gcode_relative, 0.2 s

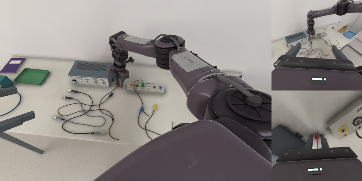R 597 -308 817, -2 16 -99, -99 -16 0, 26. L 468 75 1145, 14 -90 -41, -99 -15 1, 110. Camera 115 -47 1463, 47 -38 -80, -63 -78 0

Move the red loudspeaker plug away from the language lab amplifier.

T1 G91 G1 X-0.1 Y0.0 Z-1.8 A0.0 B0.0 C0.0 S25.2
